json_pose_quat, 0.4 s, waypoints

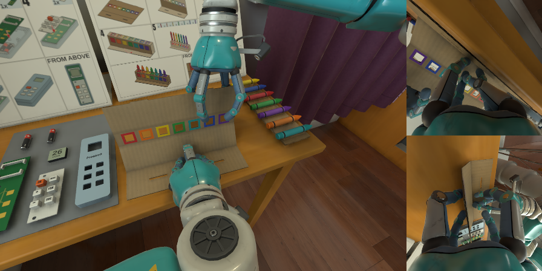R 397 -137 94, -32 15 -94, -59 75 32, 48, tips 0 -32 124, 30 0 123, 0 30 123, -30 0 123. L 356 -72 14, 87 -10 -48, -47 5 -88, 0, tips 0 -20 113, 18 0 129, 0 -24 130, -13 0 130. Base. Head -20 47. Camera 150 -27 314, 64 -23 -73, -34 -94 0
{"right": {"position": [0.397, -0.137, 0.094], "rotation": [0.128, 0.333, -0.926, -0.126], "gripper": 0.048, "thumb": [0.000, -0.032, 0.124], "index": [0.030, 0.000, 0.123], "middle": [0.000, 0.030, 0.123], "ring": [-0.030, 0.000, 0.123]}, "left": {"position": [0.356, -0.072, 0.014], "rotation": [0.341, -0.572, 0.641, -0.381], "gripper": 0.000, "thumb": [0.000, -0.020, 0.113], "index": [0.018, 0.000, 0.129], "middle": [0.000, -0.024, 0.130], "ring": [-0.013, 0.000, 0.130]}, "base": [0.000, 0.000, 0.000], "head": [-0.350, 0.819]}

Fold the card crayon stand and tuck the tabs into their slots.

{"right": {"position": [0.413, -0.135, 0.085], "rotation": [0.063, 0.370, -0.926, -0.029], "gripper": 0.046, "thumb": [0.000, -0.029, 0.123]}, "left": {"position": [0.357, -0.070, 0.006], "rotation": [0.333, -0.579, 0.645, -0.372], "thumb": [0.000, -0.022, 0.111], "index": [0.024, 0.000, 0.130], "middle": [0.000, -0.020, 0.130], "ring": [-0.017, 0.000, 0.130]}, "base": [0.000, 0.000, 0.001], "head": [-0.345, 0.817]}
